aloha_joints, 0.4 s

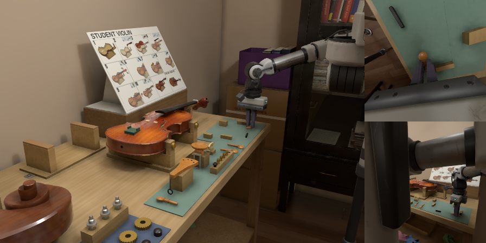R joints 98 100 -104 126 -89 73 129, 549 -231 2, 0 0 -100, 98 -21 0, 9. Torso joints 628. Base. Camera 342 1081 464, 34 -88 -33, -93 -36 0
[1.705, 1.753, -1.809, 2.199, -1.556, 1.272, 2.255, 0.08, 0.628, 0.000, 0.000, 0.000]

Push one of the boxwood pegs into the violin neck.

[1.701, 1.774, -1.761, 2.191, -1.514, 1.288, 2.166, 0.00, 0.628, 0.000, 0.000, 0.000]
